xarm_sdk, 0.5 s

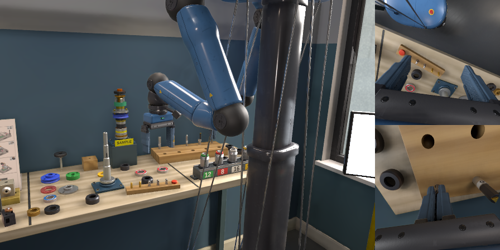R 515 -390 79, 0 0 -100, 32 95 0, 7. L 205 223 222, 0 0 -100, 0 100 0, 94. Base. Camera -617 824 548, 72 -65 -24, -67 -75 2
right.set_servo_cartesian([515.3, -390.2, 79.1, -179.8, 0.0, 161.6])
right.set_gripper_position(63)
left.set_servo_cartesian([204.9, 222.5, 222.3, 179.9, 0.1, -180.0])
left.set_gripper_position(850)
base.move(0.0, 0.0, 0.0)

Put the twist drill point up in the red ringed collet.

right.set_servo_cartesian([515.8, -391.6, 95.8, -179.8, 0.1, 161.6])
right.set_gripper_position(0)
left.set_servo_cartesian([205.1, 222.4, 222.2, 179.9, 0.1, -180.0])
base.move(0.0, -0.1, 0.0)
